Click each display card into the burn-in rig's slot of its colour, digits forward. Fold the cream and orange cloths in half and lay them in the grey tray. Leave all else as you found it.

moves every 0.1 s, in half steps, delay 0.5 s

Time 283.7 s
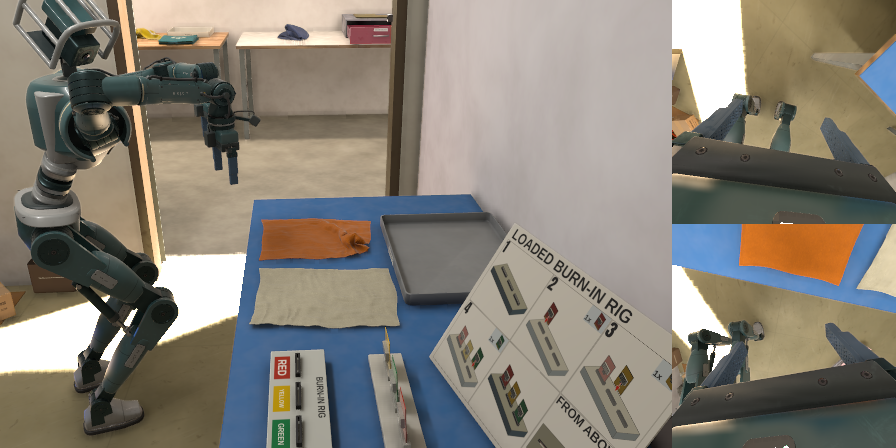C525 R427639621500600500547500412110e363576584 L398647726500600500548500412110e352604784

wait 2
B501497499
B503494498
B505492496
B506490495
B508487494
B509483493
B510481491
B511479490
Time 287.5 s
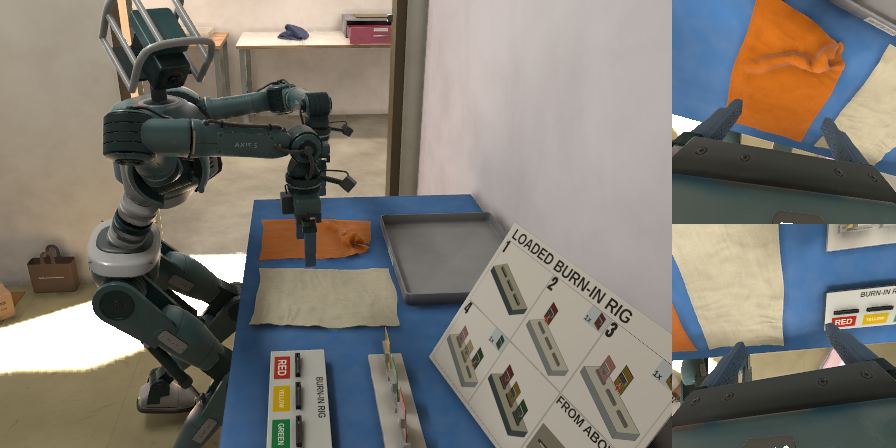C525 R485639513500600500518500402110e411576498 L489647622500600500519500402110e460604693

B516472487
B514474488
B513477490
B512479491
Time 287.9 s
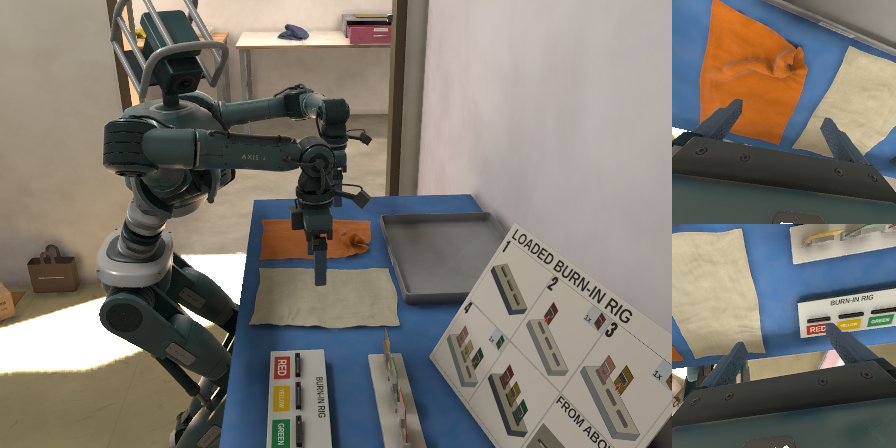C525 R490639496500600500514500401110e416576484 L499647604500600500515500401110e474604676

B510481492
B509484493
B507487494
B506489495
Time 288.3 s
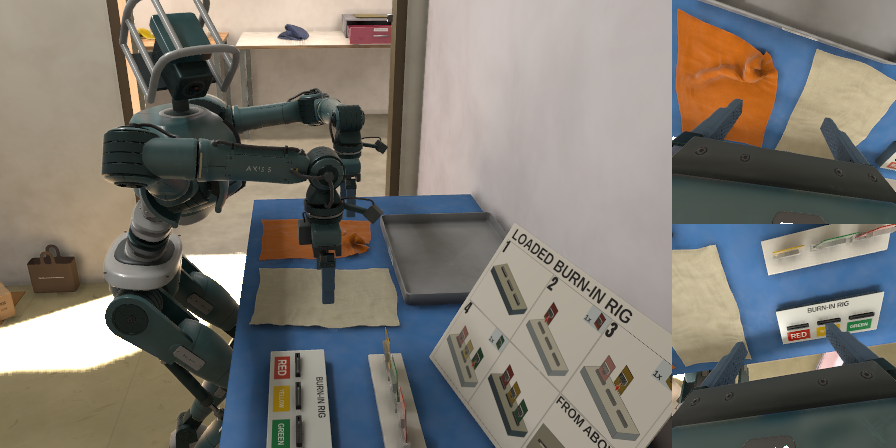C525 R494639482500600500510500400110e420576472 L507647590500600500511500401110e484604662

B505492496
B503494497
B502497499
hold
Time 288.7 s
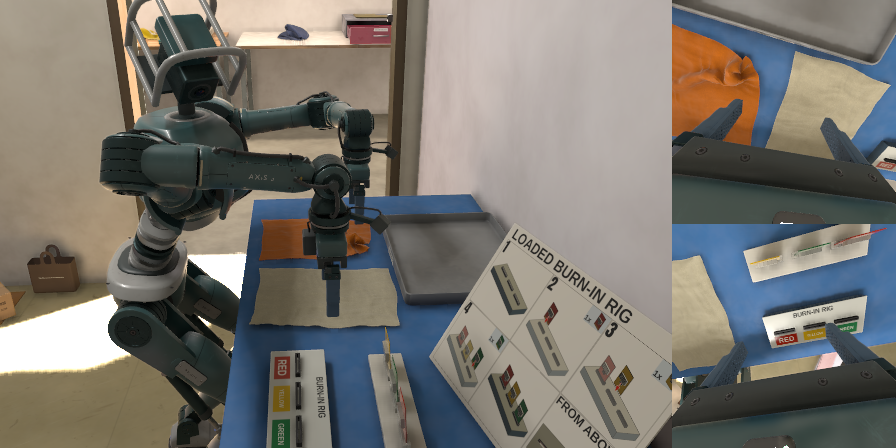C525 R497639472500600500508500400110e422576464 L512647580500600500509500400110e491604652

hold
hold
hold
hold
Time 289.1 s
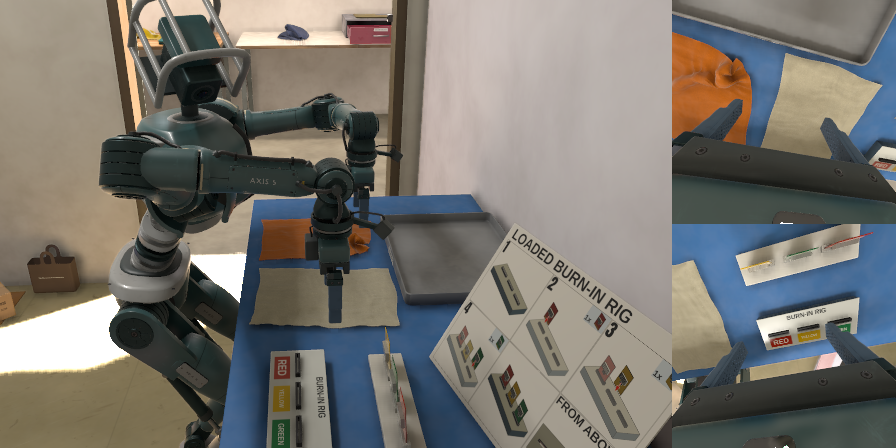C525 R497639469500600500507500400110e423576461 L514647576500600500508500400110e494604648

hold
R501500497500502500500
R503500490501506497500
R506500478500516496500e494520490
R508502462502526495500e493536481
R513506447503538492500e493546477
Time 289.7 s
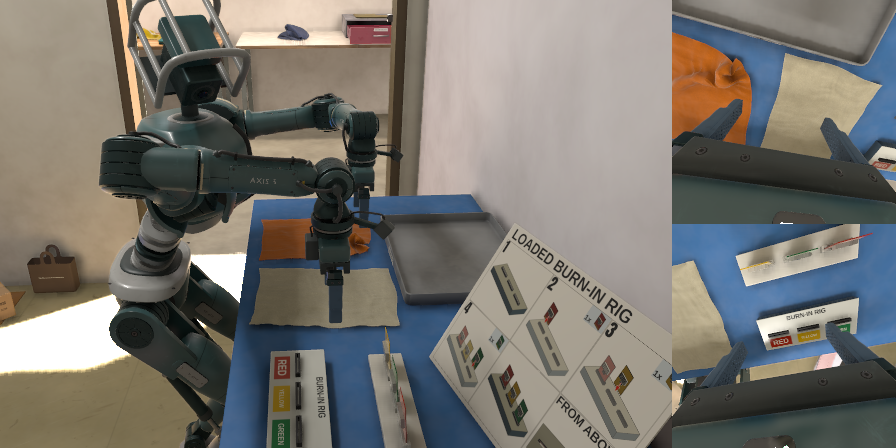C525 R498639469500600500507500400110e423576460 L514647576500600500508500400110e495604648

R516510438505546491500e495554476
R516516433508554493500e498566475
R519526430509560494500e507574475
R524534430509564496500e519578477
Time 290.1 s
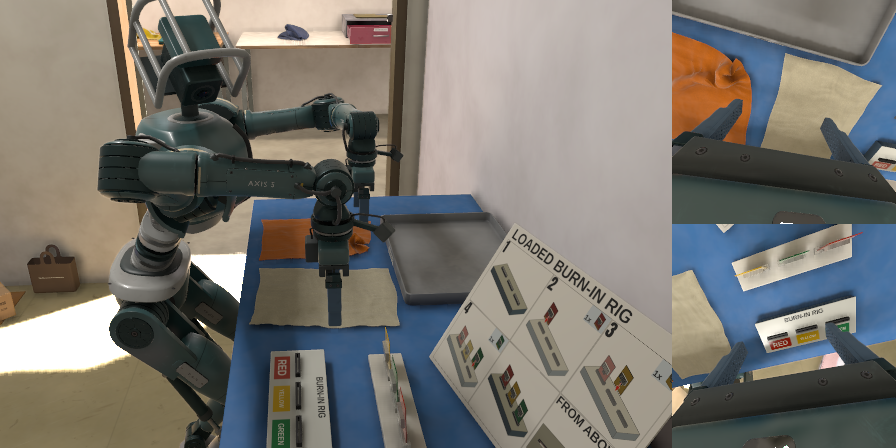C525 R498639466502600500499500400110e423577460 L514647576500600500508500400110e495604648

R528542437508566499500e531580481
R532546446510566503500e544574487
R539546456509564505500e553566492
R543542468506560509500e560560499
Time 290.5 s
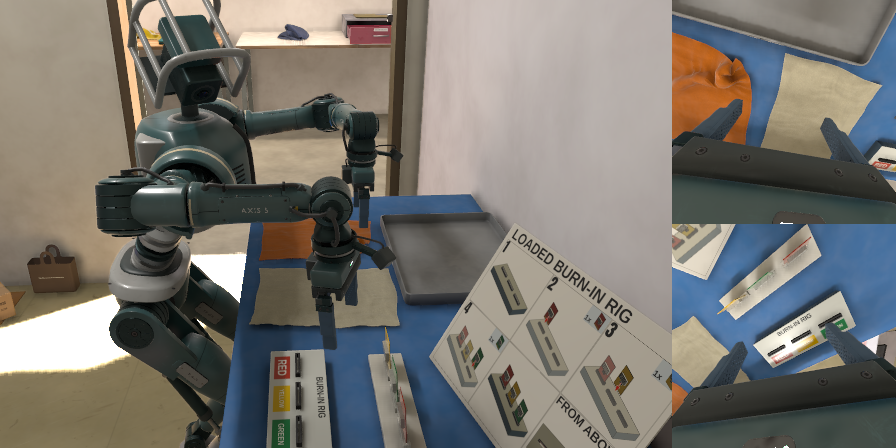C525 R501642452508600503465506407110e422588455 L514647576500600500508500400110e495604648

R547534479502556510500e567552505
R547524488500550511500e567536510 Le498498501
R546514492497546510500e567522510
R544504497495540509500e560512515
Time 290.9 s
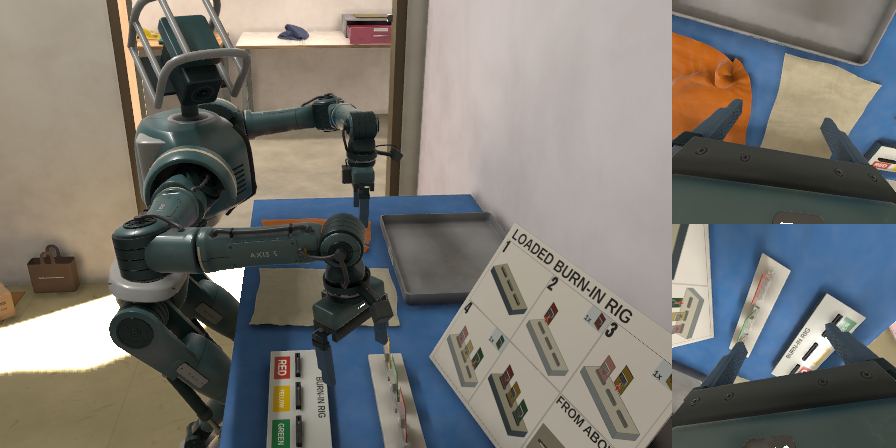C525 R508651440510599506426512434110e428605451 L514647576500600500508500400110e495604648

R537500500494534507500e550504512
R529496501496526506500
R522494500495518504500
R513496501496510501500
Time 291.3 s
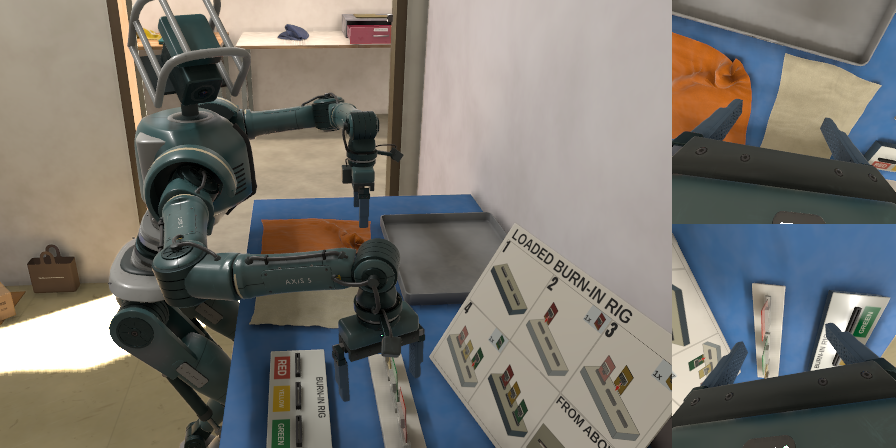C525 R517657436505600505406506468110e441615452 L514647576500600500508500400110e495604648

hold
R500498500500502500500
hold
R500500500
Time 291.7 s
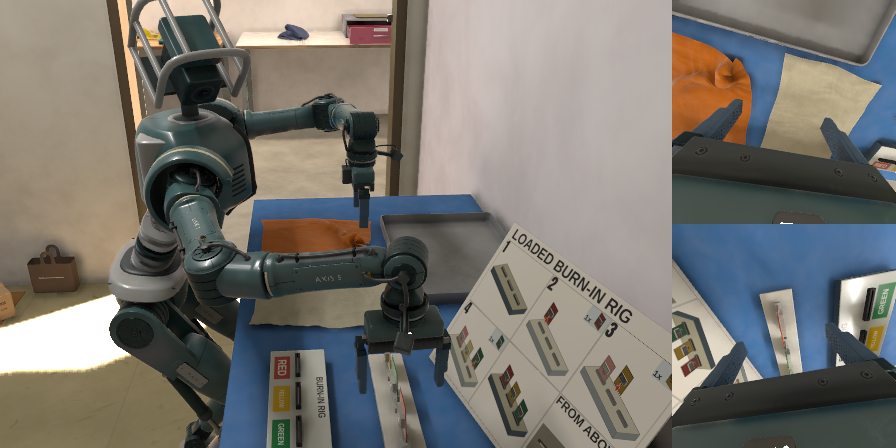C525 R524657436500600501401500490110e452617455 L514647576500600500508500400110e495604648

R500502500500500500460
R500516500500498500460
R502530499500498500460
R500538500500498500460
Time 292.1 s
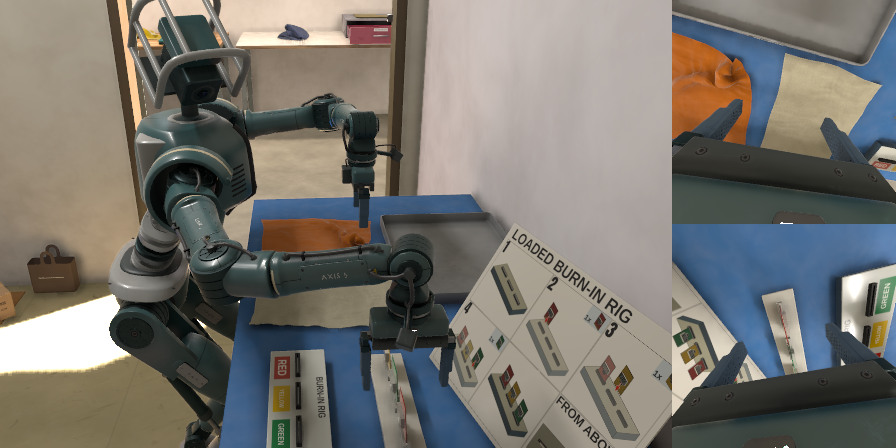C525 R525656436500600500400500493110e455617456 L514647576500600500508500400110e495604648

R500538500500500500460
R500540500500500500460
R502538499500498500460
R500526500500498500468
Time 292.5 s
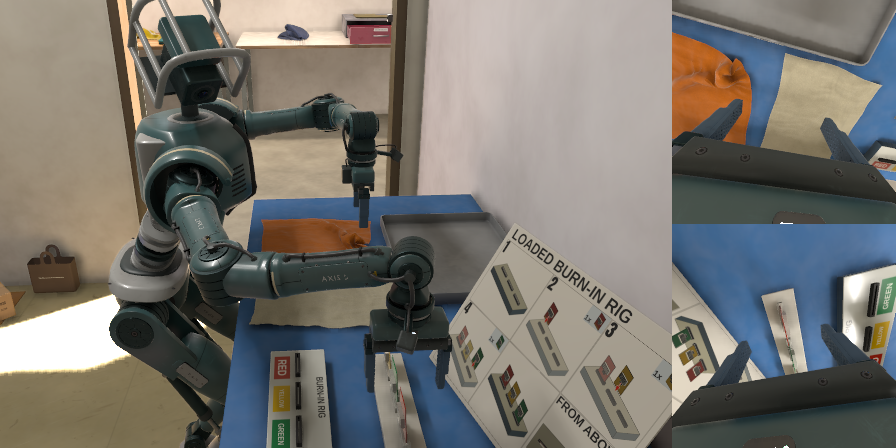C525 R526658436500600500400500493094e455617456 L514647576500600500508500400110e495604648

hold
R500500500
R500498500499500498465
hold
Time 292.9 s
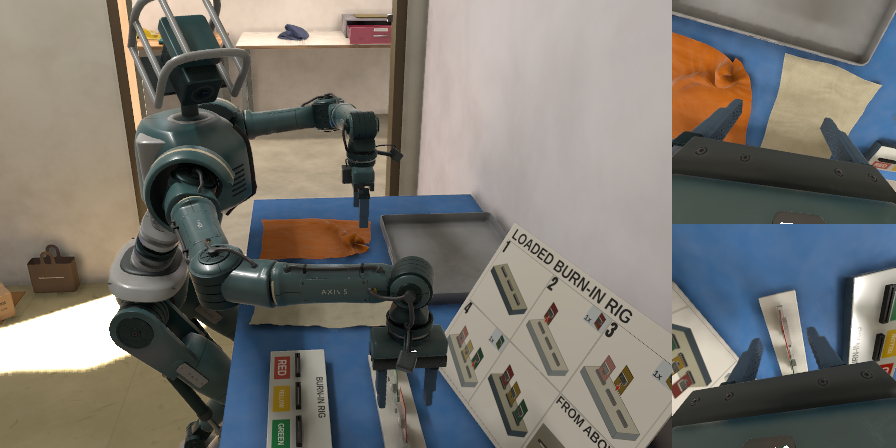C525 R526667436500600500400500492058e454619455 L514647576500600500508500400110e495604648

hold
hold
hold
hold
